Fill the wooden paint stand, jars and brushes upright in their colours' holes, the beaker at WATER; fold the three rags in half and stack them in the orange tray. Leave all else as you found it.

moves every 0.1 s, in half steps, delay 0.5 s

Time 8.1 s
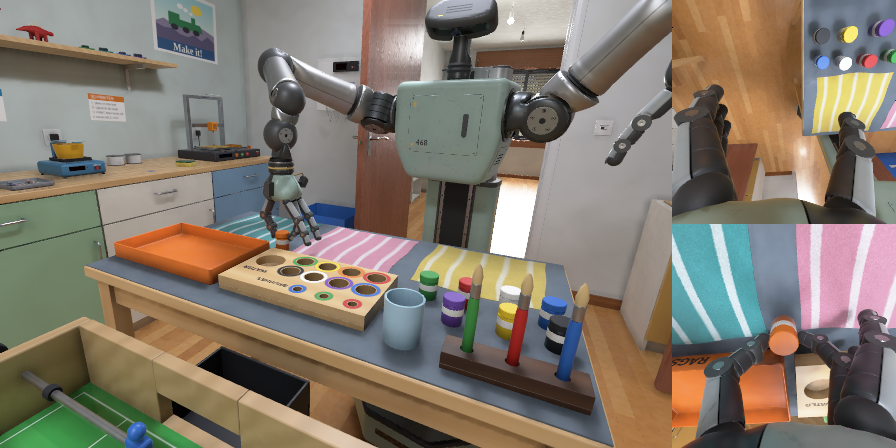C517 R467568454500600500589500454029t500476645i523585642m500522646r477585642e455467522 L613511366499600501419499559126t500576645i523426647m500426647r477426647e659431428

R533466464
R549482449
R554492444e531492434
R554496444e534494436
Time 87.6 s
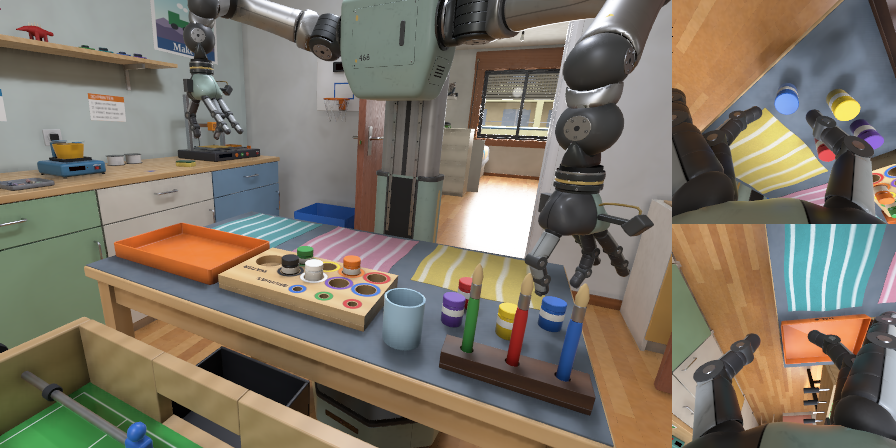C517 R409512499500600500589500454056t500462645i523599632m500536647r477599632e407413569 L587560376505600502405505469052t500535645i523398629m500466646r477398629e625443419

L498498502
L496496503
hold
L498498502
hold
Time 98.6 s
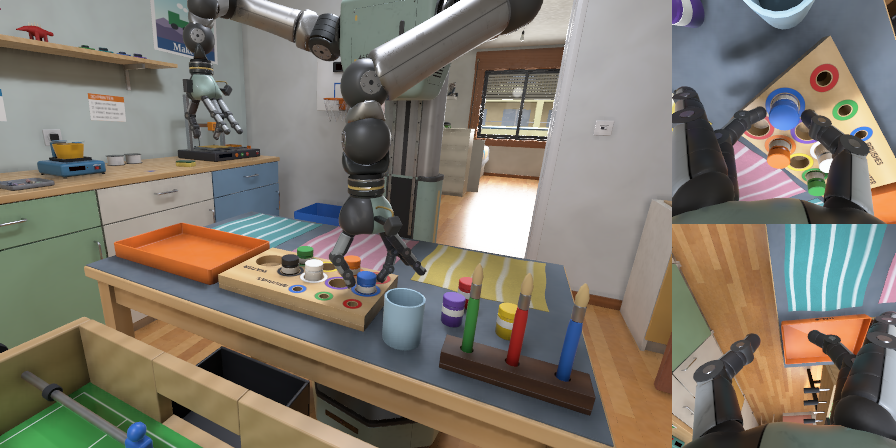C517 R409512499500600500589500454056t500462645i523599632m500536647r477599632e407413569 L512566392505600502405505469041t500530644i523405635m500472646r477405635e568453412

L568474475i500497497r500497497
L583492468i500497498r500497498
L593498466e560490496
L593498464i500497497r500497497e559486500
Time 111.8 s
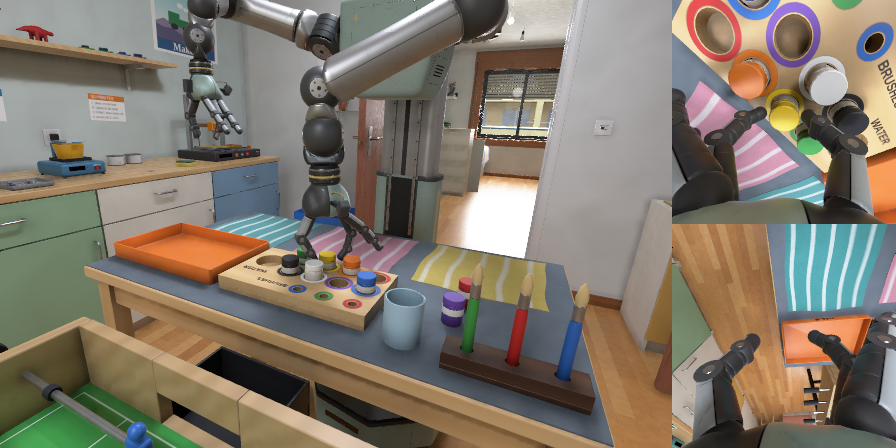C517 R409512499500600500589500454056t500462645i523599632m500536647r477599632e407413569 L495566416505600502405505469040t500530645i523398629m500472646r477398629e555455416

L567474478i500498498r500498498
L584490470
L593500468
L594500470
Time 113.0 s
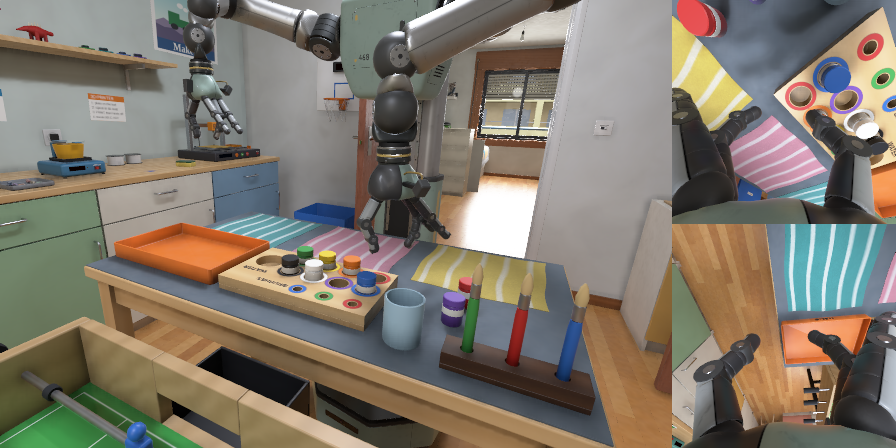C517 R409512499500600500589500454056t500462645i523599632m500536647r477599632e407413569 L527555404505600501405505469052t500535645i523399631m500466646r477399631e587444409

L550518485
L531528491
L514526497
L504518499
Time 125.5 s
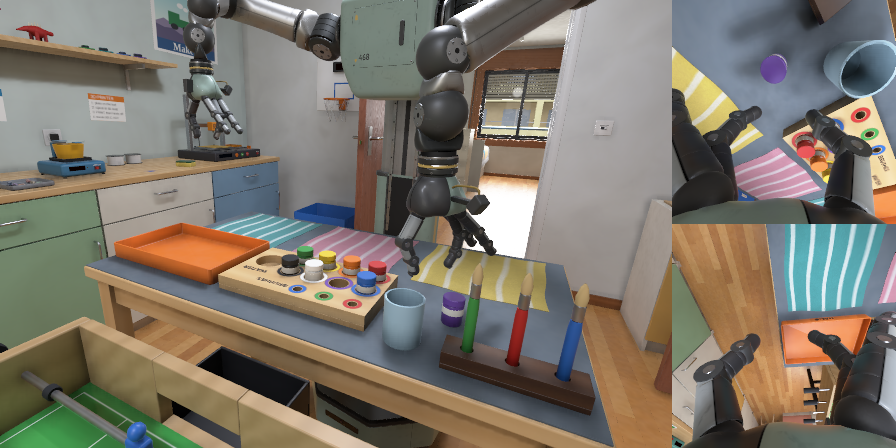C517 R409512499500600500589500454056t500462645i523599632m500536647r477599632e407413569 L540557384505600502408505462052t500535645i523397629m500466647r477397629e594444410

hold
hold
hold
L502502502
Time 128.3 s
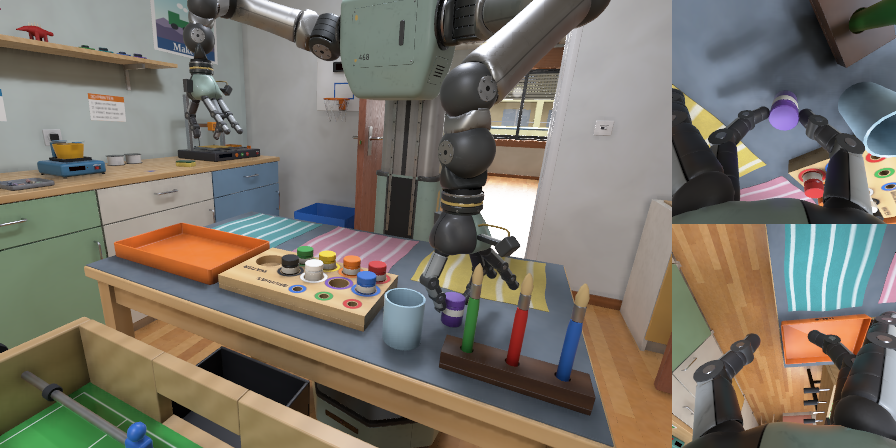C517 R409512499500600500589500454056t500462645i523599632m500536647r477599632e407413569 L547569378505600502408505461031t500525645i523397629m500477647r477397629e593450410

Li500507505r500507505
Li500507504r500507504
Li500495496r500495496
hold
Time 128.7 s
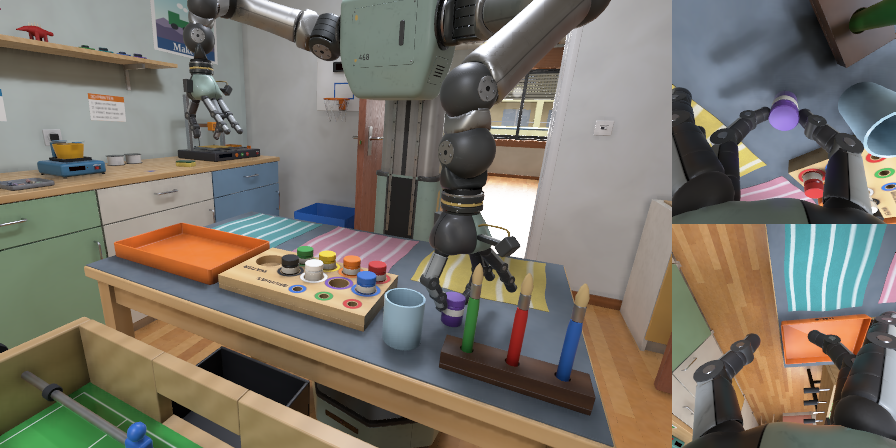C517 R409512499500600500589500454056t500462645i523599632m500536647r477599632e407413569 L547569378505600502408505461029t500524645i523402633m500478646r477402633e593450410

hold
Li500493494r500493494
Li500494495r500494495
Lr500495496
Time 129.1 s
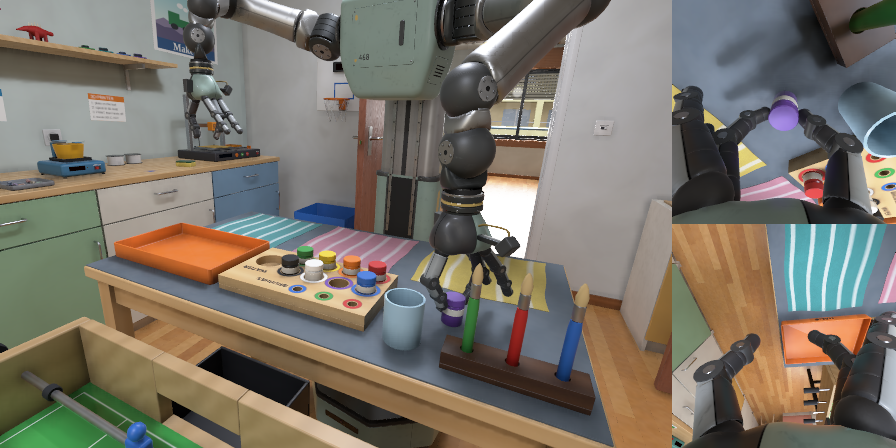C517 R409512499500600500589500454056t500462645i523599632m500536647r477599632e407413569 L547569378505600502408505461028t500524645i523410639m500478647r477410639e593450410

hold
hold
hold
hold
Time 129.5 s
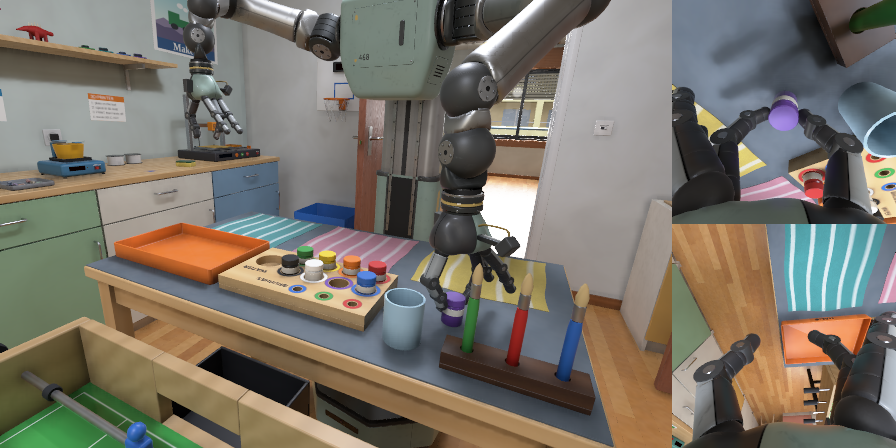C517 R409512499500600500589500454056t500462645i523599632m500536647r477599632e407413569 L547569378505600502408505461028t500524645i523402633m500478647r477402633e593450410

L500492502
L500484502
L500472502
L502460502
L502446502500498500500
L497440505
L476444513500502500500
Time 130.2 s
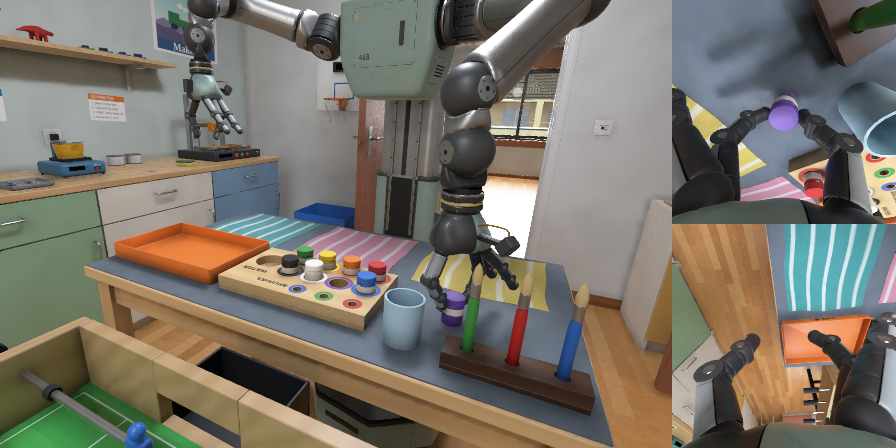C517 R409512499500600500589500454056t500462645i523599632m500536647r477599632e407413569 L547568378505600502408505461028t500524645i523398629m500478647r477397629e593450410

L454454522
L432474528500504500500
L423490532500504500500
L421498535502504498500e426502499
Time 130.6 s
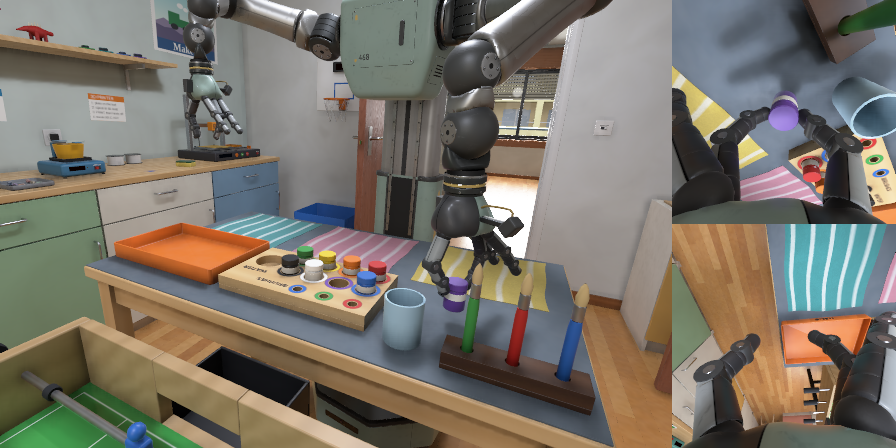C517 R409512499500600500589500454056t500462645i523599632m500536647r477599632e407413569 L547560378505600502408505460028t500524645i523398629m500478647r477397629e596446410

L420498535500504500500e424500499
L420498535500504500500
L421498535500504500500
L421498535500506500500
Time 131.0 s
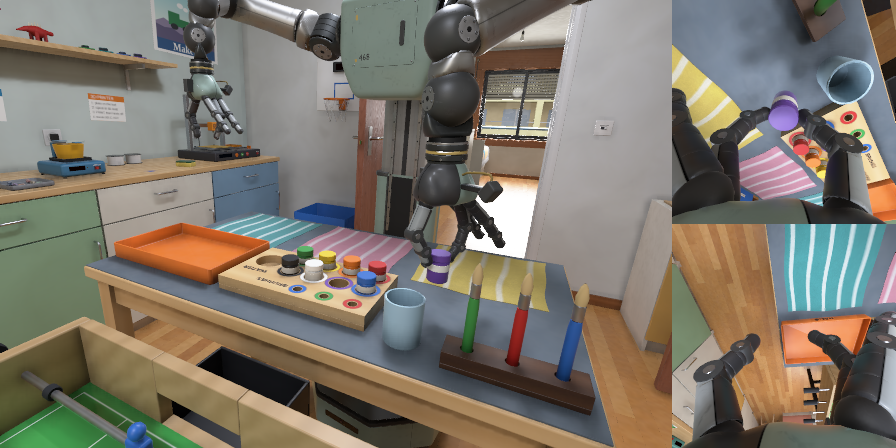C517 R409512499500600500589500454056t500462645i523599632m500536647r477599632e407413569 L538551382504600501408504462028t500524645i523398629m500478647r477397629e593442409

L425500532
L436512528500504502500
L452524522
L476532513
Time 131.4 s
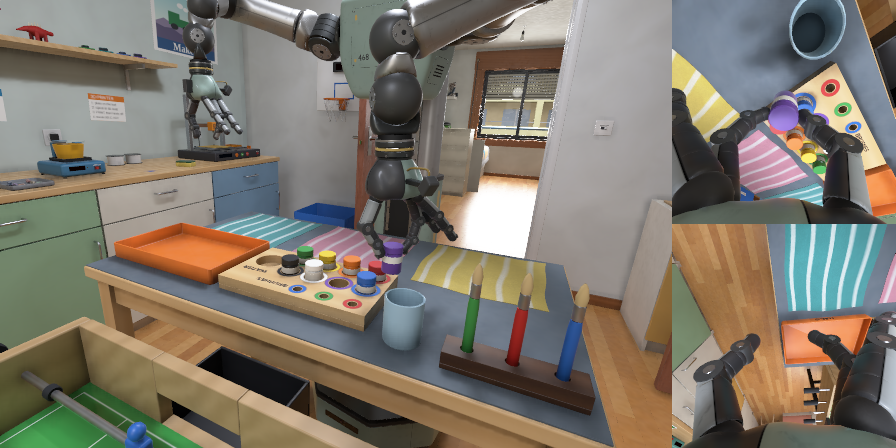C517 R409512499500600500589500454056t500462645i523599632m500536647r477599632e407413569 L520551389505600502407506465028t500524645i523398629m500478647r477397629e578442410

L493534506498500500500
L502528502
L502516502
L504506501
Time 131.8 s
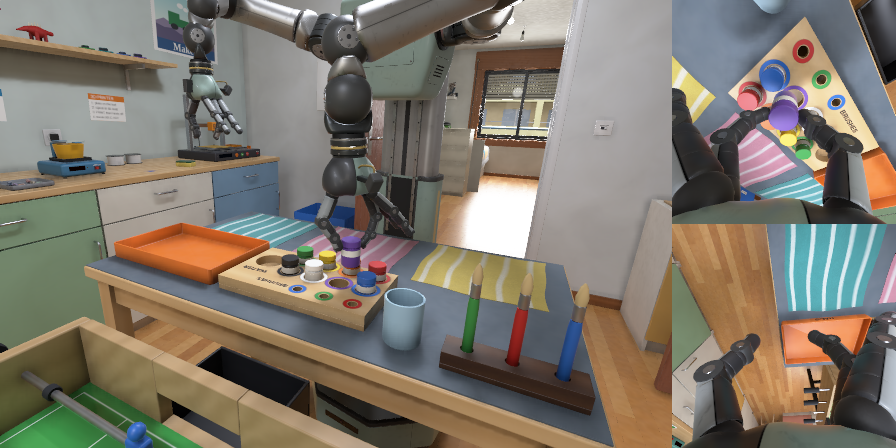C517 R409512499500600500589500454056t500462645i523599632m500536647r477599632e407413569 L504552396505600502405505468028t500524645i523398629m500478647r477397629e563444412

hold
hold
L504500499
hold
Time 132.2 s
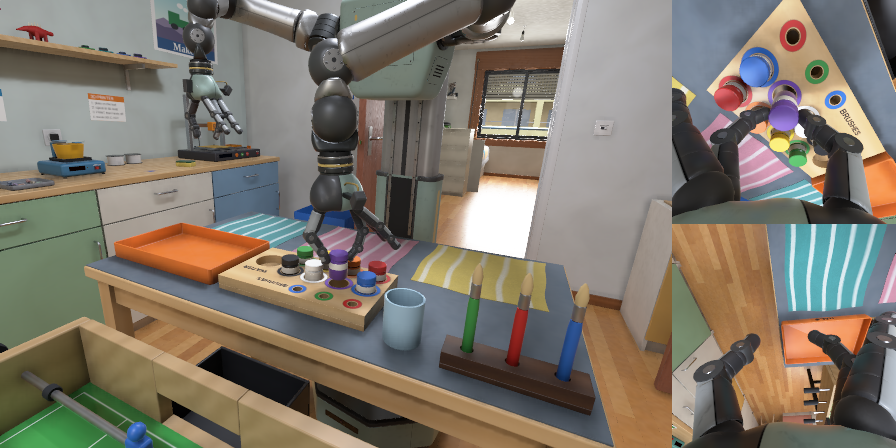C517 R409512499500600500589500454056t500462645i523599632m500536647r477599632e407413569 L500559398505600501405505468028t500524645i523398629m500478647r477397629e559449414

L504502499
L504504499
L504506501
L502506502
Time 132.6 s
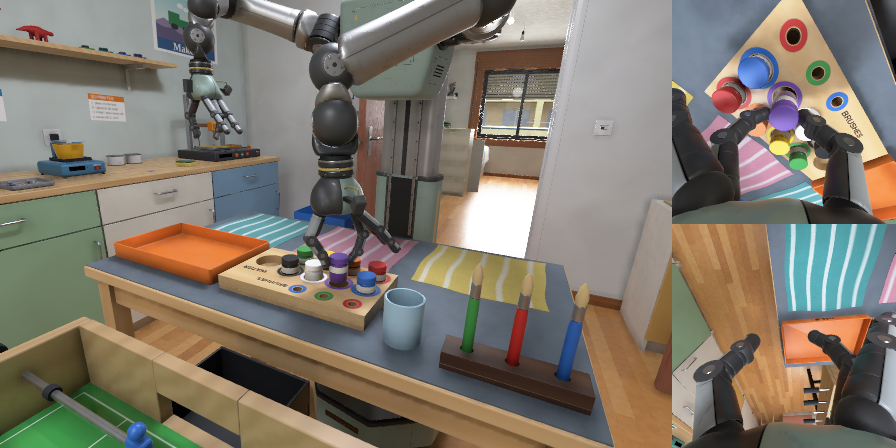C517 R409512499500600500589500454056t500462645i523599632m500536647r477599632e407413569 L500560398505600501405505468028t500524645i523398629m500478647r477397629e559450414

L502506502
L502506502
L502504502
L502502502
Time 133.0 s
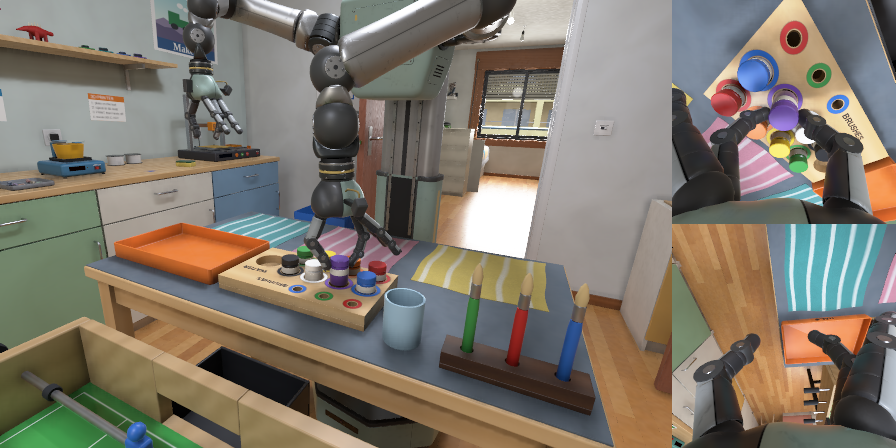C517 R409512499500600500589500454056t500462645i523599632m500536647r477599632e407413569 L501562398505600501405505468028t500524645i523398629m500478647r477397629e559450414

hold
hold
hold
L502500502
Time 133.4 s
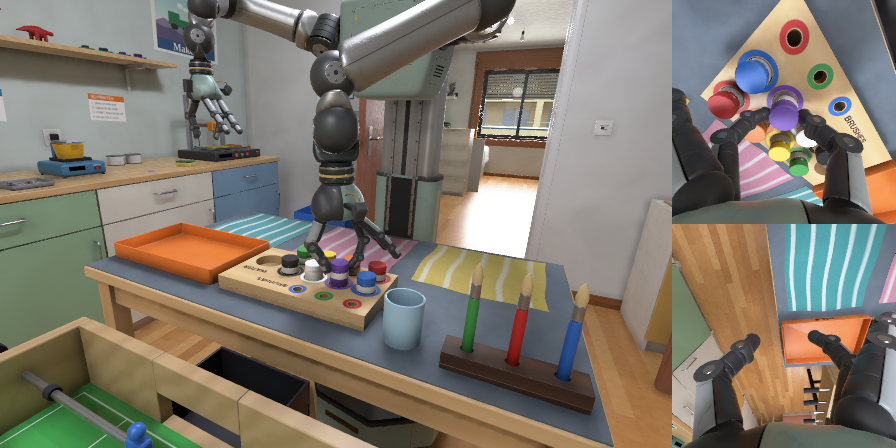C517 R409512499500600500589500454056t500462645i523599632m500536647r477599632e407413569 L501563398505600501405505468028t500524645i523398629m500478647r477397629e558451414

L502502502
L504504501
L504506501
L502510502
L500510502
L502506500
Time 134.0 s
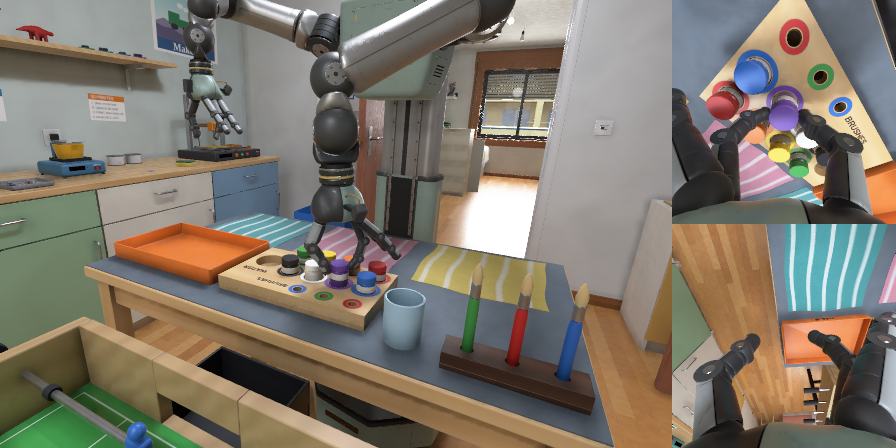C517 R409512499500600500589500454056t500462645i523599632m500536647r477599632e407413569 L501564398505600501405505468028t500524645i523398629m500478647r477397629e558452415

L502502500
hold
hold
Lt500506500i500498499m500497500r500499499
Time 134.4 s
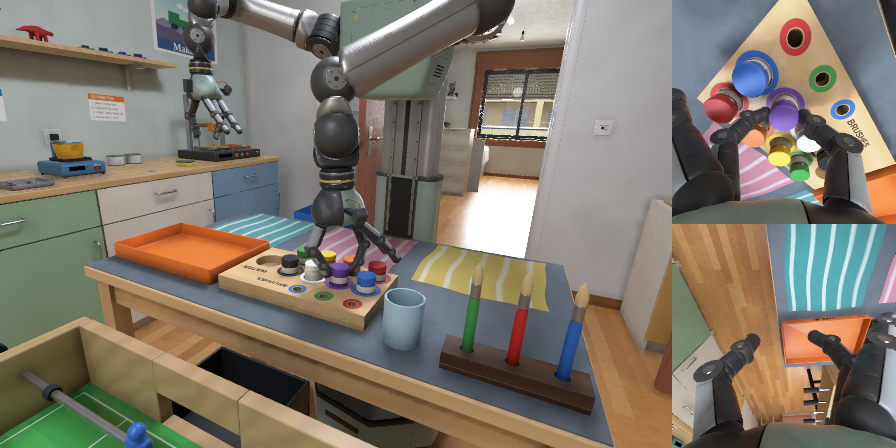C517 R409512499500600500589500454056t500462645i523599632m500536647r477599632e407413569 L501566398505600501405505468028t500524645i523398629m500478647r477397629e558453415

Lt500508500m500496500
hold
Lt500506500m500495500
Lt500501500m500497500
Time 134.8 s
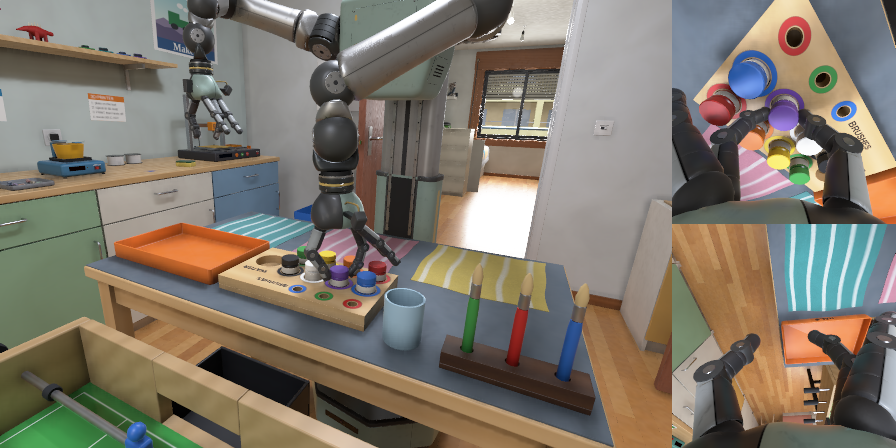C517 R409512499500600500589500454056t500462645i523599632m500536647r477599632e407413569 L501566398505600501405505468028t500524645i523398629m500478646r477397629e557454415

Lt500499500
hold
hold
Lt500499500
hold
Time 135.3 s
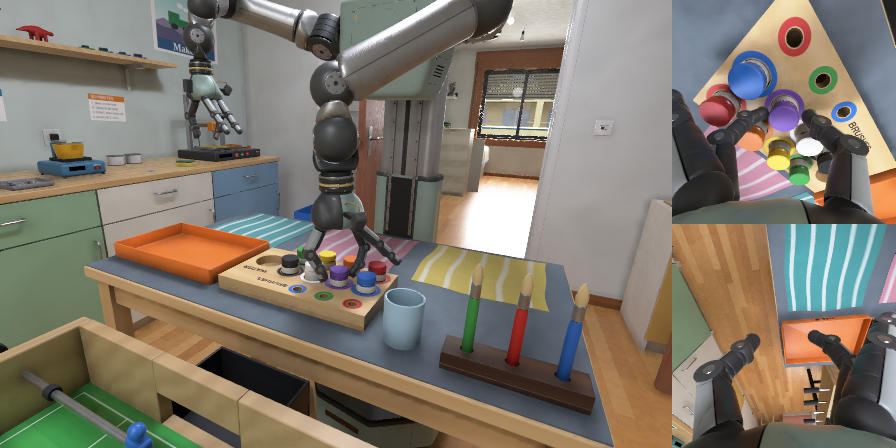C517 R409512499500600500589500454056t500462645i523599632m500536647r477599632e407413569 L501567398505600501405505468041t500531645i523396628m500473647r477396628e557454415

hold
L502492502t500502500i500501501m500498500r500501501
L502482502
L502470502
L504460501
L508446500
L516436497
L530434488502492500500
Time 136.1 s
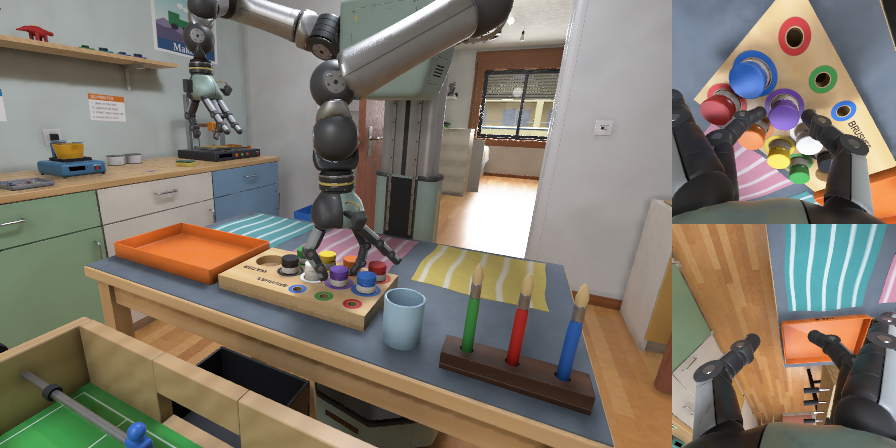C517 R409512499500600500589500454056t500462645i523599632m500536647r477599632e407413569 L501566398505600501405505468042t500530645i523397628m500471647r477397628e557453415

L549438480502482500500
L564446472500476500500
L573454468500474500500
L577458466500474500500e563476491
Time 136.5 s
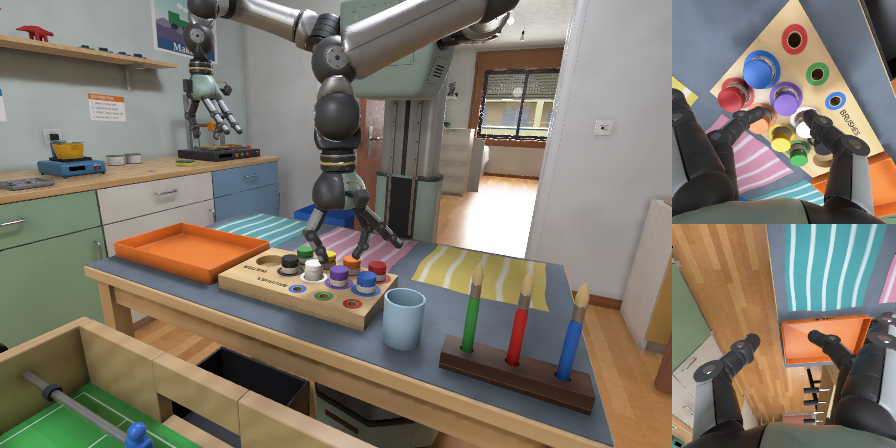C517 R409512499500600500589500454056t500462645i523599632m500536647r477599632e407413569 L501556397505600501405505468044t500532645i523397629m500470647r477397629e560448413

L578460463500474500500e558464496
L578466461502478500500e551466500
L577472459502482500500e551474502
L579482457500488500500
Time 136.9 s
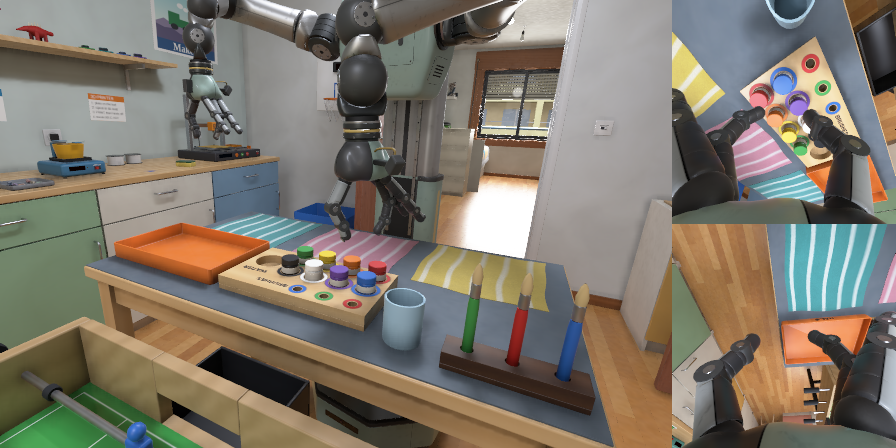C517 R409512499500600500589500454056t500462645i523599632m500536647r477599632e407413569 L512544392505600501410505456044t500532645i523397629m500470647r477397629e571441410

L578488453500496500500
L580494451
L579498449
L575498450
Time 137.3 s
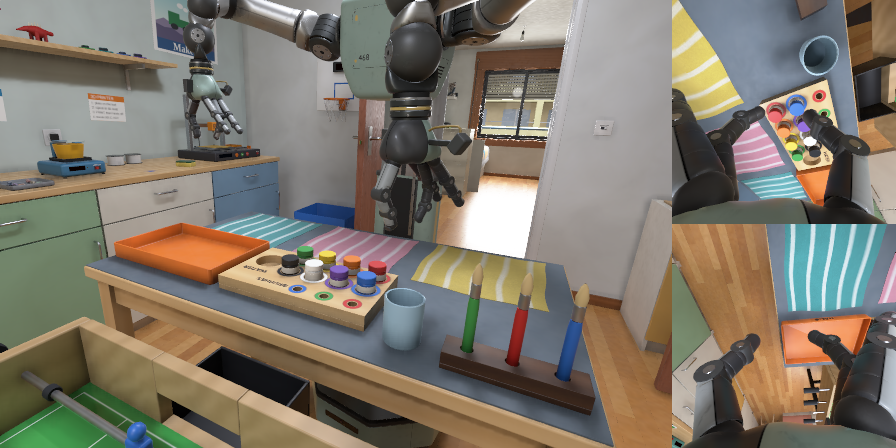C517 R409512499500600500589500454056t500462645i523599632m500536647r477599632e407413569 L528536384504600503420505441044t500532645i523397629m500470647r477397629e586434409

L575498450
L576498451
L574498452
L568498455
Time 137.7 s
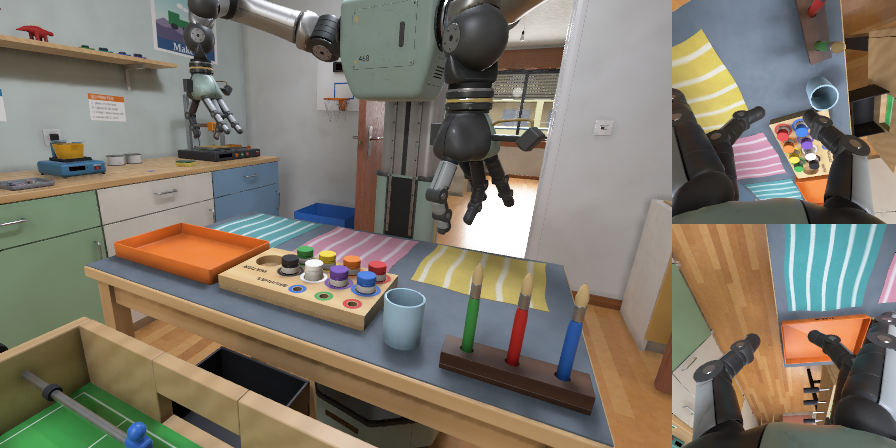C517 R409512499500600500589500454056t500462645i523599632m500536647r477599632e407414569 L545534373504600503422505438044t500532645i523397629m500470647r477397629e597432410

L559498461
L549498469
L538498478
L528498486
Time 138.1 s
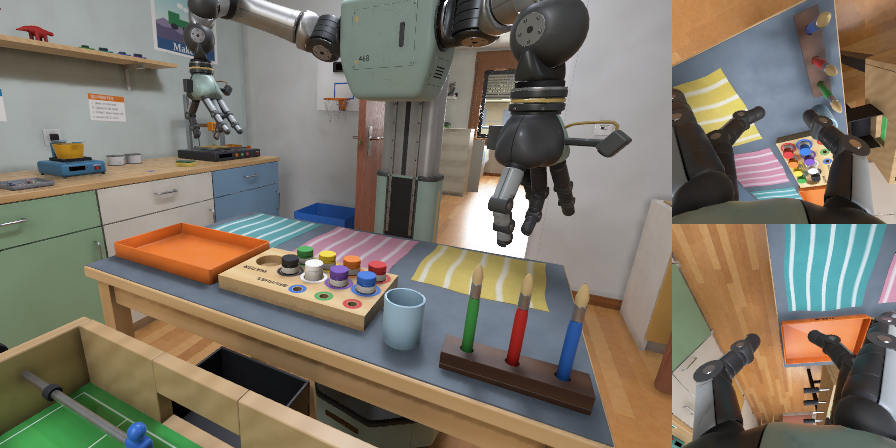C517 R409512499500600500589500454056t500462645i523599632m500536647r477599632e407414569 L561534361504600503422505438044t500532645i523397629m500470647r477397629e603433411

L517498492
hold
hold
hold
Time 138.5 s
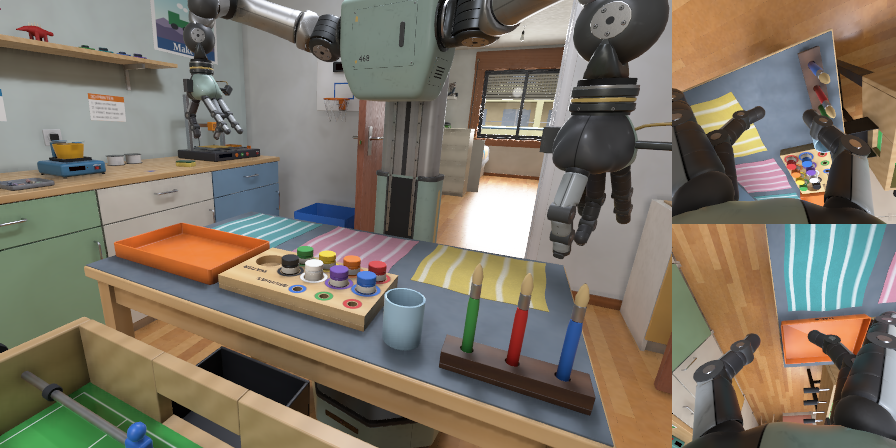C517 R409512499500600500589500454056t500462645i523599632m500536647r477599632e407414569 L573534353504600503422505438044t500532645i523397629m500470647r477397629e604434411

hold
hold
L498496502
hold
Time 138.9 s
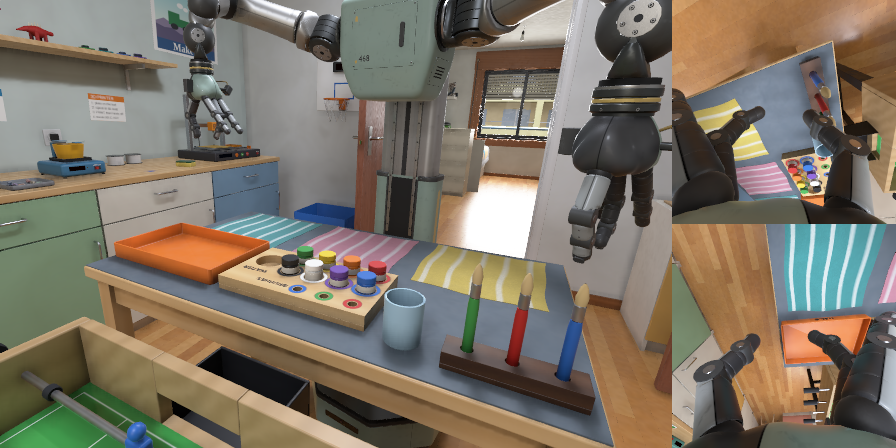C517 R409512499500600500589500454056t500462645i523599632m500536647r477599632e407414569 L576534351504600503422505438044t500532645i523397629m500470647r477397629e604435411

L499498504
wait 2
B501500500
B508500500
B519500500
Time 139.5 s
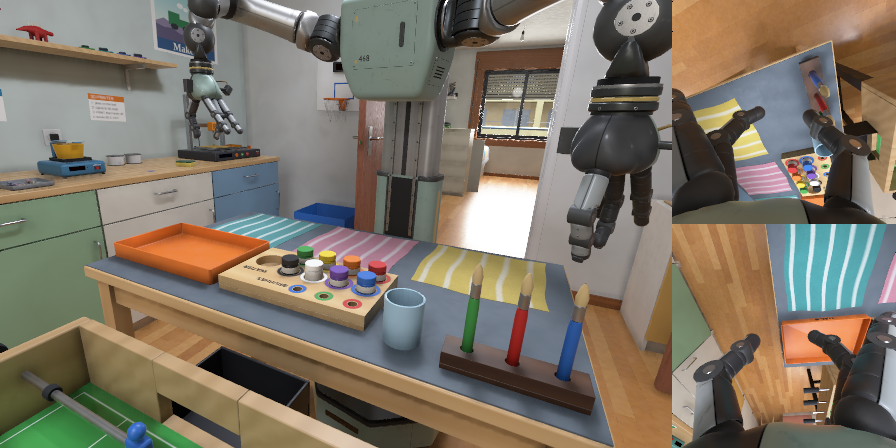C517 R409512499500600500589500454056t500462645i523599632m500536647r477599632e407414569 L575534351504600503422505438044t500532645i523397629m500470647r477397629e603435411

B529500500
B532500500
B529500500
B517500500
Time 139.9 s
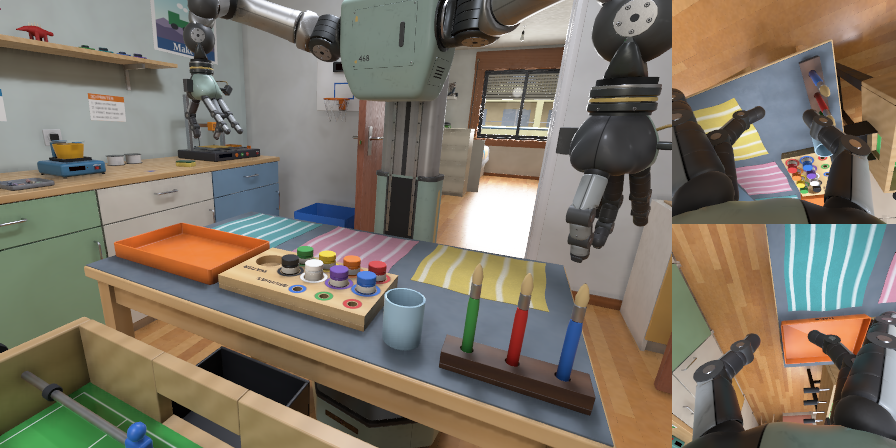C517 R409511499500600500589500454056t500462645i523599632m500536647r477599632e407414569 L575534351504600503422505438044t500532645i523397629m500470647r477397629e604435411

hold
hold
hold
hold
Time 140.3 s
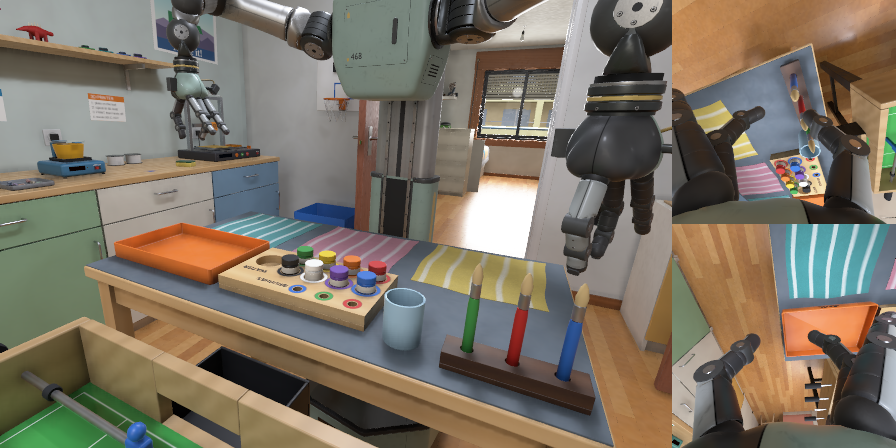C517 R402512488500600500589500454056t500462645i523599632m500536647r477599632e401414560 L568535340504600503422505438044t500532645i523397629m500470647r477397629e596435402

L492506493
hold
hold
hold
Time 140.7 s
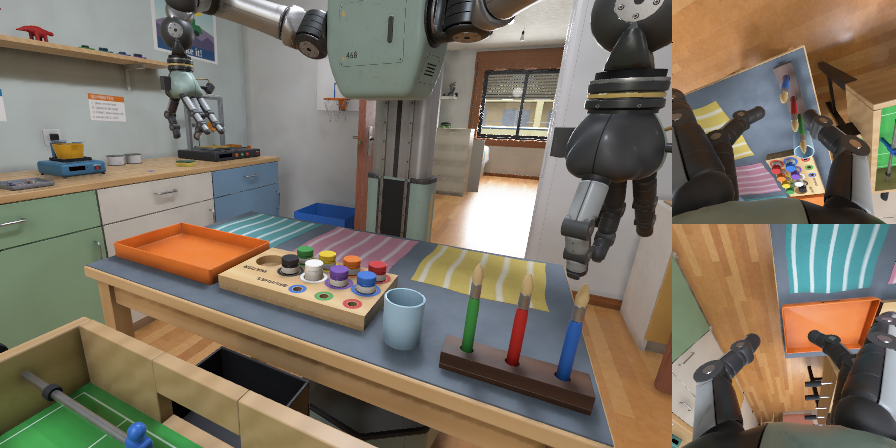C517 R401511488500600499589500454056t500462645i523599632m500536647r477599632e398414558 L567533339504600503422505438044t500532645i523397629m500470647r477397629e596434399

hold
hold
L500502502
L500508500
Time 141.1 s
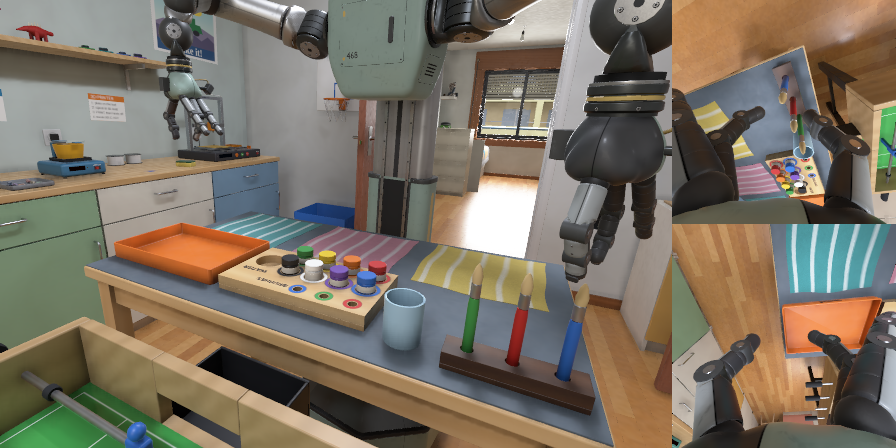C517 R400512486500600500589500454056t500462645i523599632m500536647r477599632e399414557 L566535338504600503422505438044t500532645i523397629m500470647r477397629e594435399

L502516502
L505520505
L506528507
L503534505
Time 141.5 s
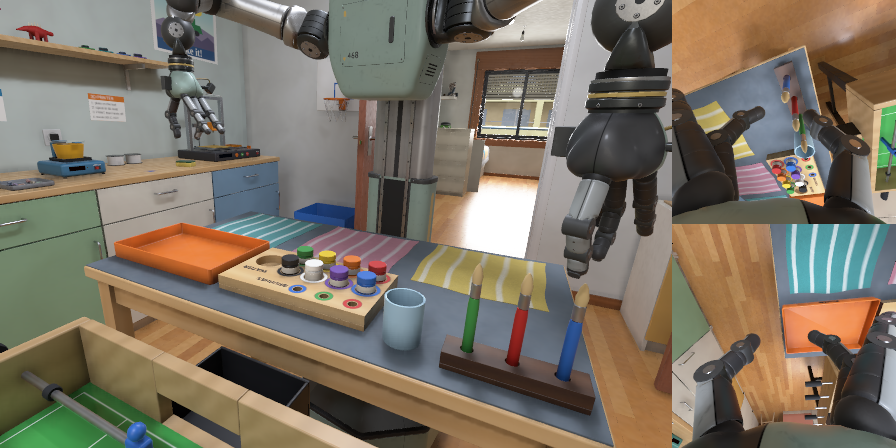C517 R401511487500600500589500454056t500462645i523599632m500536647r477599632e399414557 L567534339504600503422505438044t500532645i523397629m500470647r477397629e595434399

L503540504
L500542502
L500542502
L500538502
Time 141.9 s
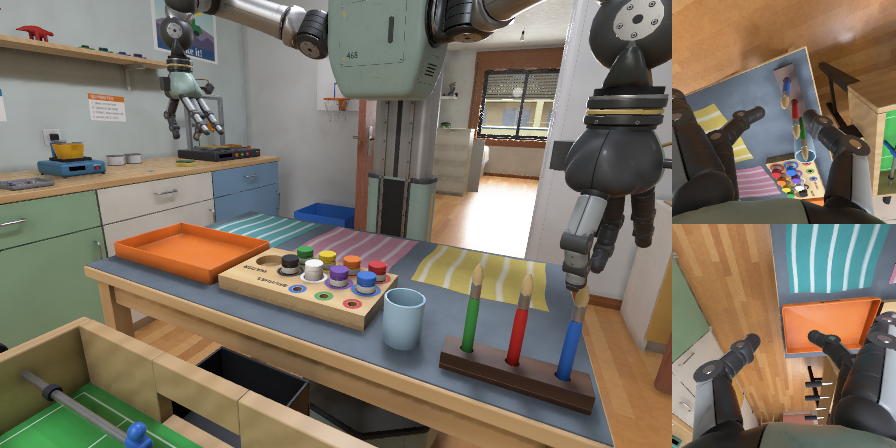C517 R400512487500600500589500454056t500462645i523599632m500536647r477599632e399414557 L567538339504600503422505438044t500532645i523397629m500470647r477397629e595436399

L503532504
L501524504
L500514502
L500508502
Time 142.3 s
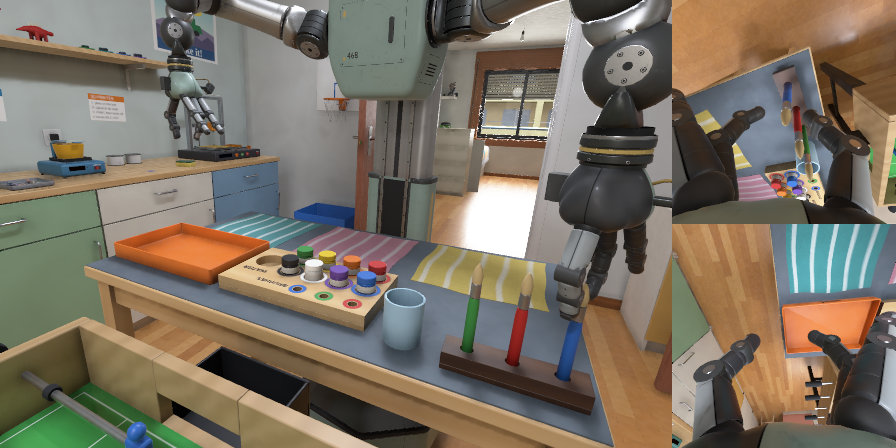C517 R401512487500600500589500454056t500462645i523599632m500536647r477599632e399414557 L568547339504600503422505438044t500532645i523397629m500470647r477397629e593441399

hold
hold
hold
hold
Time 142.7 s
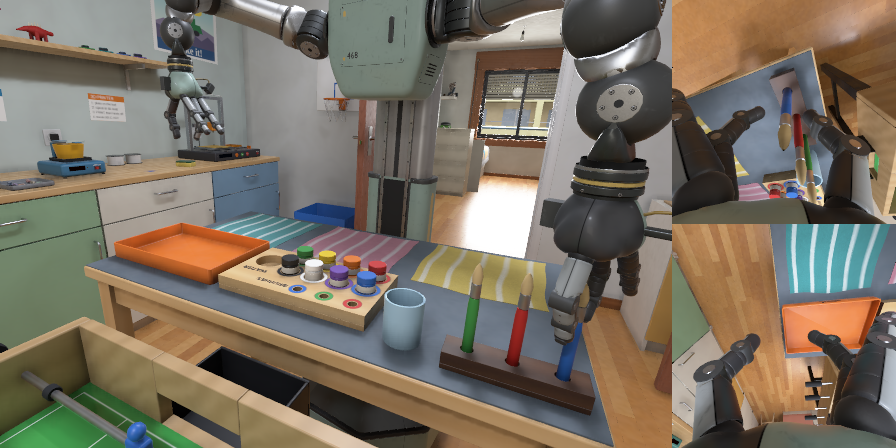C517 R401512487500600500589500454056t500462645i523599632m500536647r477599632e399414557 L568554339504600503422505438044t500532645i523397629m500470647r477397629e590445398

hold
L503498504
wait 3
L500498502
L500500502
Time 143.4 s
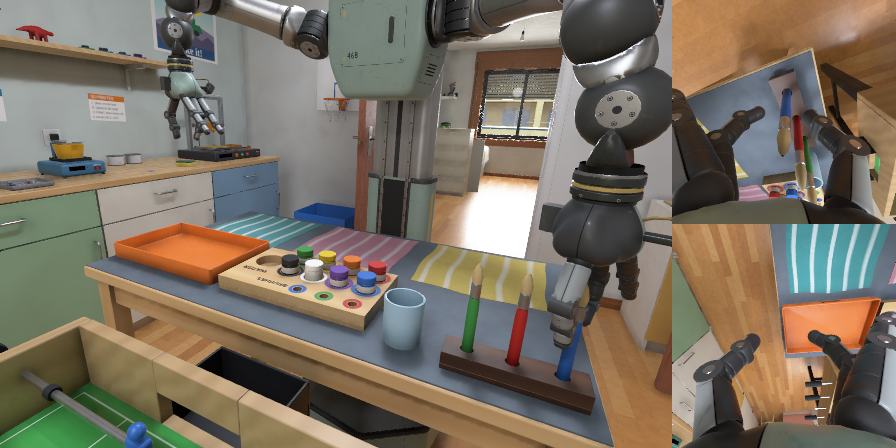C517 R401512487500600500589500454056t500462645i523599632m500536647r477599632e399414557 L568555339504600503422505438044t500532645i523397629m500470647r477397629e590446398

L498504502
L498504502
L498504502
L498502502
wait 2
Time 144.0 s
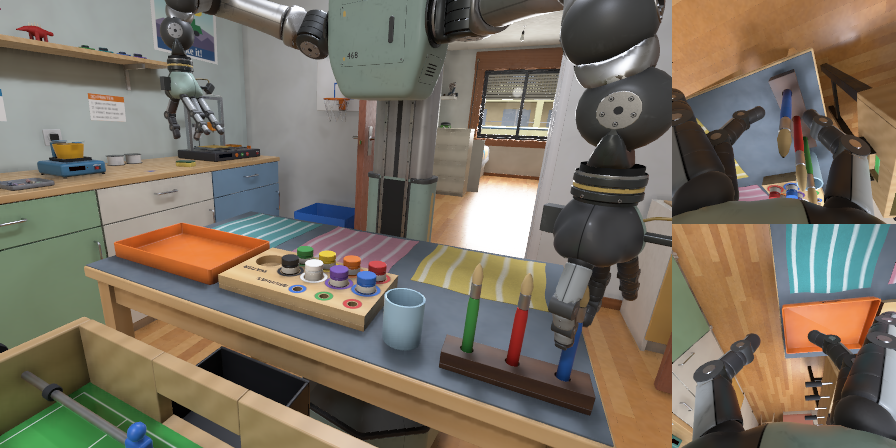C517 R401512487500600500589500454056t500462645i523599632m500536647r477599632e399414557 L568555339504600503422505438044t500532645i523397629m500470647r477397629e590447398

hold
Lt500497500m500504500
Lt500495500m500505500
Lm500505500
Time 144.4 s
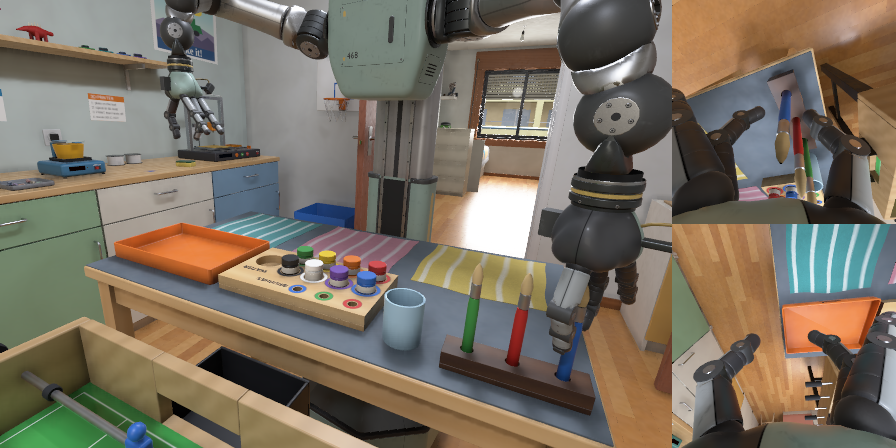C517 R401512487500600500589500454056t500462645i523599632m500536647r477599632e399414557 L567557339504600503422505438044t500532645i523397629m500470647r477397629e589447398

Lt500495500m500505500
Lt500495500m500505500
Lt500495500m500505500
Lt500495500m500505500
Lt500495500m500505500
Lt500495500m500505500
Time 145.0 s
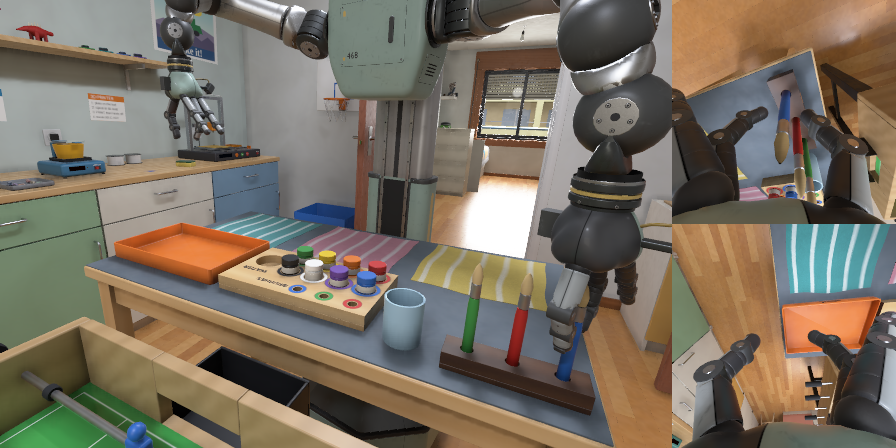C517 R401512487500600500589500454056t500462645i523599632m500536647r477599632e399414557 L567557339504600503422505438037t500528645i523397629m500474647r477397629e589447398

Lt500495500m500505500
Lt500495500m500505500
Lt500495500m500505500
Lt500495500m500505500
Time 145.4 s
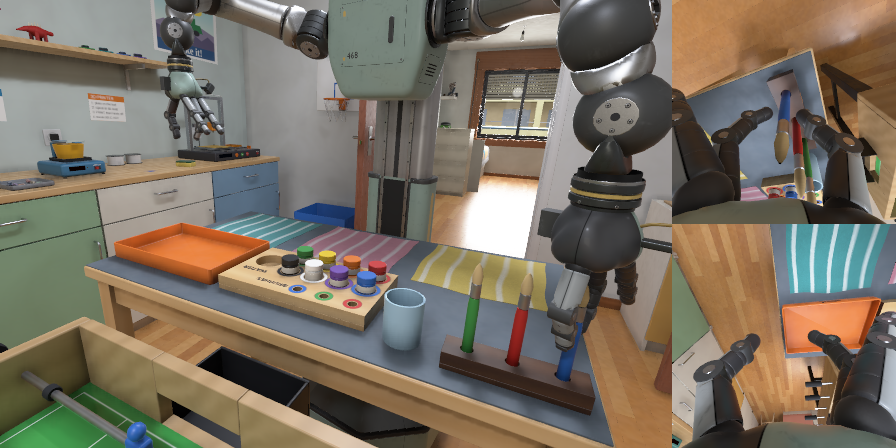C517 R401512487500600500589500454056t500462645i523599632m500536647r477599632e399414557 L567557339504600503422505438026t500523645i523397629m500480647r477397629e589447398

Lt500499499m500502499
Lt500495498i500502501m500509496r500502502
Lt500491496i500505504m500516493r500506505
Lt500488495i500506505m500519491r500506505
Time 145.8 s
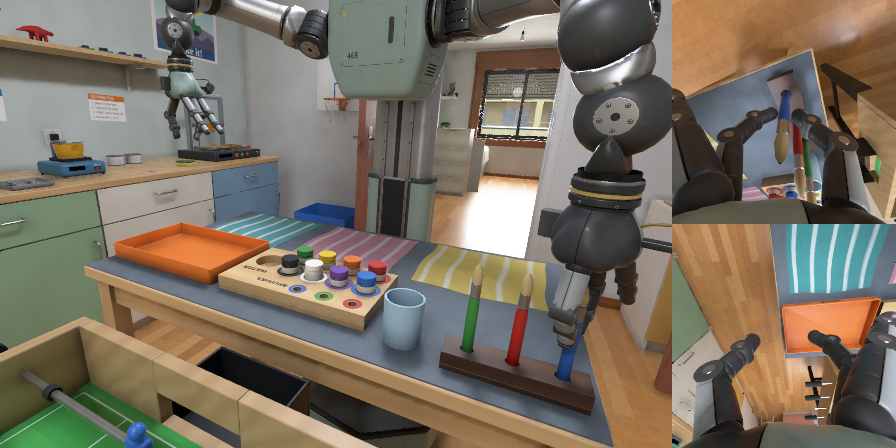C517 R401512487500600500589500454056t500462645i523599632m500536647r477599632e399414557 L567557339504600503422505438014t500517645i523397629m500486647r477397629e589447398

Li500506505r500506505
Lt500487495i500506505r500506505
Li500507505r500507505
Li500507504r500507505
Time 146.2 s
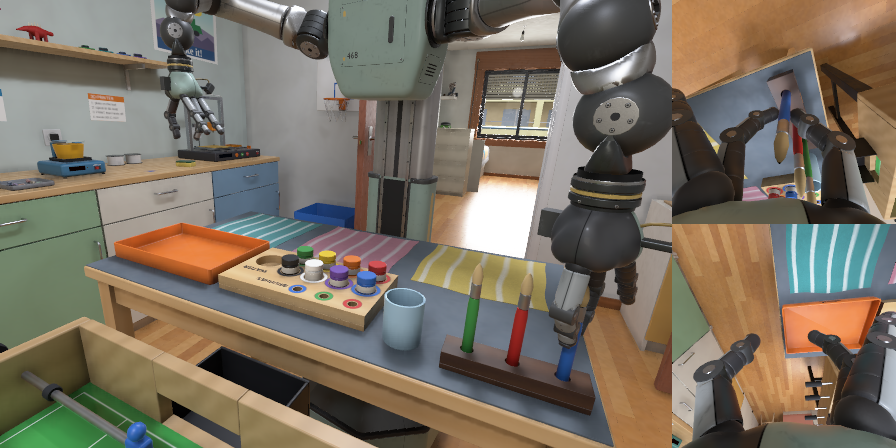C517 R401512487500600500589500454056t500462645i523599632m500536647r477599632e399414557 L567557339504600503422505438011t500516645i523398630m500488647r477398629e589447398

Lt500488495i500507504r500507504
Li500507504r500507504
Li500507504
L500494502i500507504r500506503
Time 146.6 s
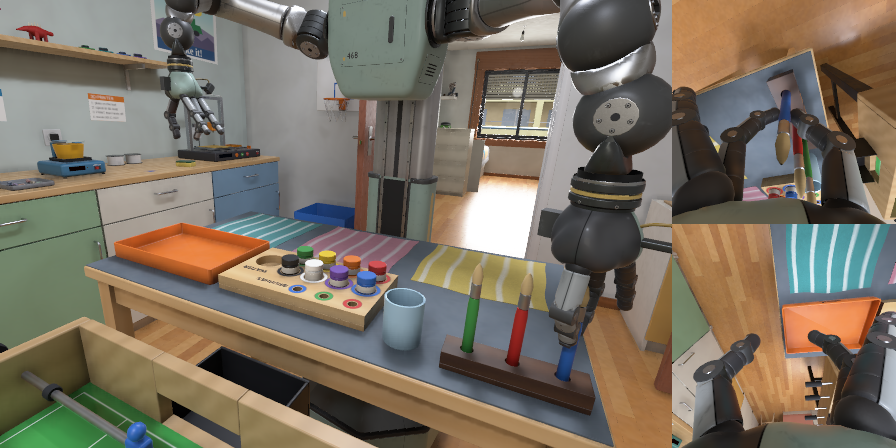C517 R401512487500600500589500454056t500462645i523599632m500536647r477599632e399414557 L567557339504600503422505438009t500515644i523405635m500489646r477405635e589447398

L500490502i500506503
L501488504i500505502r500504502
L501484504r500504502
L501478504
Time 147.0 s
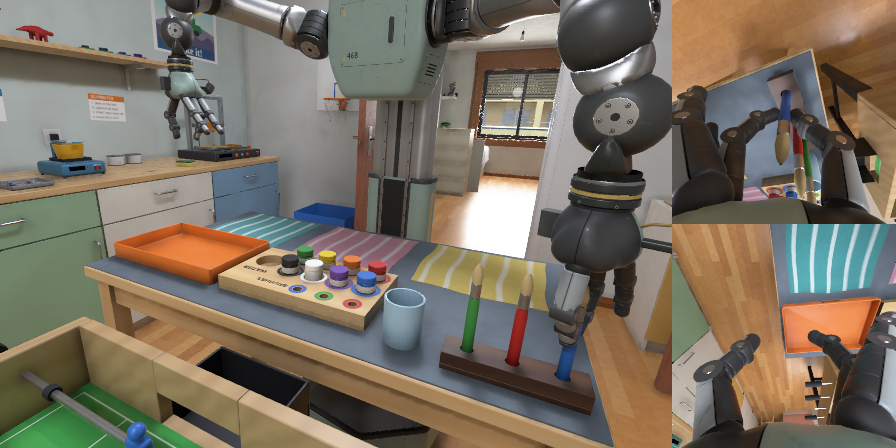C517 R401512487500600500589500454056t500462645i523599632m500536647r477599632e399414557 L567557339504600503422505438009t500515644i523413640m500489646r477414641e589447398

L501472504
L501472504
L501472504
L500472502
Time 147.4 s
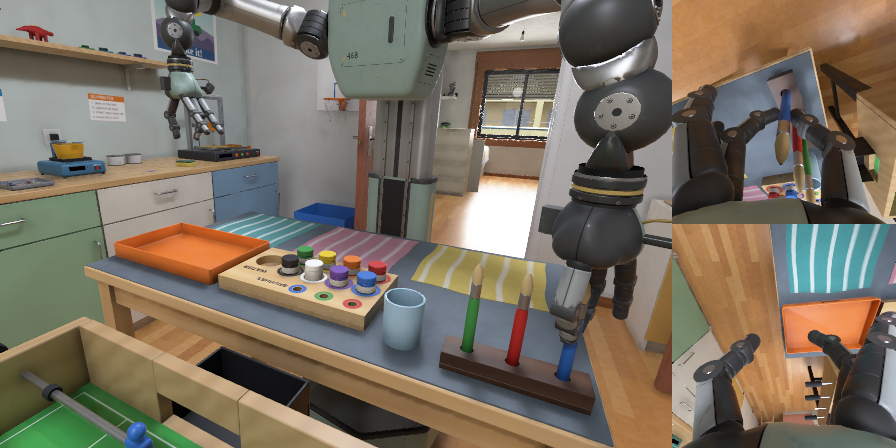C517 R401512487500600500589500454056t500462645i523599632m500536647r477599632e399414557 L567555339504600503422505438009t500515644i523421645m500489646r477419644e589447398

L500476502
L500482502
L501490504
L501494504
